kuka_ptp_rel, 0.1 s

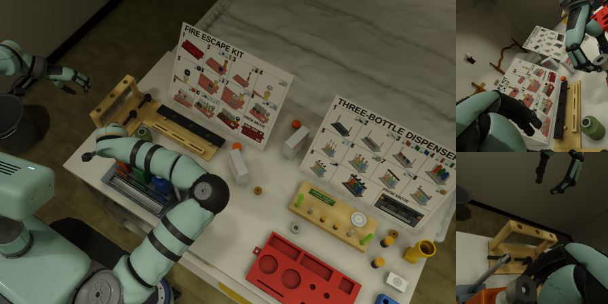R joints 115 43 -80 117 92 -69 83, 433 72 199, -3 4 -100, 71 71 1, 24, tips 13 20 104, 21 57 105, 5 56 105. L joints 77 101 -50 117 134 -54 -1, 491 252 265, 14 -16 -98, -63 75 -21, 27, tips 12 -20 104, 20 -58 105, 5 -59 105. Torso joints 171. Base. Camera 159 -490 1192, 38 24 -89, 54 -84 0

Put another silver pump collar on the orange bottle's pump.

R: PTP_REL {A1 -0.28, A2 -0.09, A3 -0.15, A4 0.11, A5 -0.50, A6 0.08, A7 0.19}
R: GRIP(9.3)
L: GRIP(26.8)
